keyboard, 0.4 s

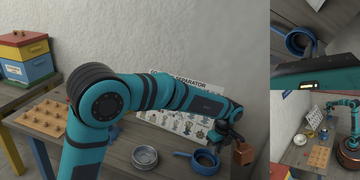R 357 669 610, 0 100 0, 93 0 36, 18. Camera 724, 0 50 87, 100 0 0

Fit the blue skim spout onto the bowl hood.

> f12
